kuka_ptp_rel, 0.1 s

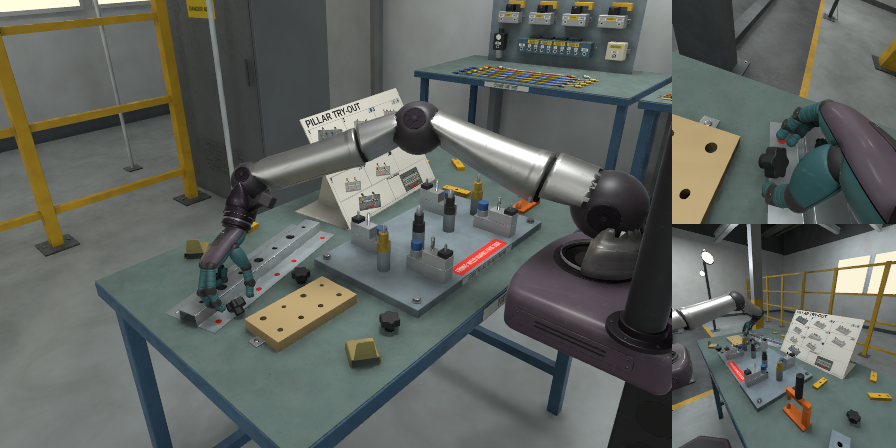R joints -13 75 40 42 3 64 -55, 570 415 14, -35 3 -94, 8 100 0, 51, tips 15 14 124, 24 79 125, 6 79 126, -10 41 66, -21 40 59. Torso joints 685. Base. Camera -188 854 591, 65 -62 -45, -70 -71 -4

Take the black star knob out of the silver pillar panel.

PTP_REL {A1 0.05, A2 -0.03, A3 0.00, A4 0.15, A5 0.01, A6 -0.09, A7 -0.03}
GRIP(42.9)
SET_thumb({thumb_x 0.1, thumb_y 1.7, thumb_z 0.0})
SET_index({index_x 0.0, index_y -2.5, index_z 0.0})
SET_middle({middle_x 0.0, middle_y -2.4, middle_z 0.0})
